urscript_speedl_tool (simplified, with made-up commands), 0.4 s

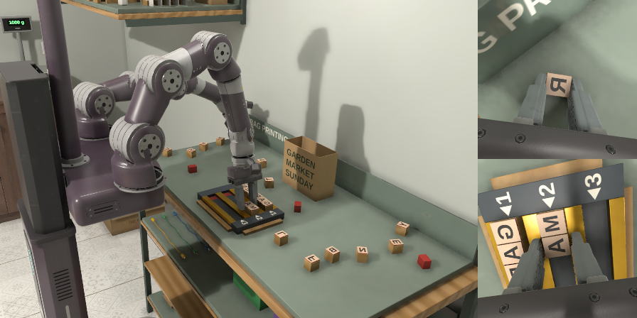R 36 666 1180, 10 98 -15, -85 1 -53, 36. L 48 675 1750, 52 85 4, -23 18 -96, 29. Base. Camera 1526, 1 40 92, 100 -2 0

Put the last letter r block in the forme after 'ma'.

right: speedl(in_tool([0.033, -0.007, -0.069, -0.01, -0.02, 0.00]), a=5)
right: rq_move(158)
left: speedl(in_tool([0.007, -0.002, -0.092, -0.02, 0.00, 0.02]), a=5)
left: rq_move(255)
set_base([0.000, 0.000, 0.000])
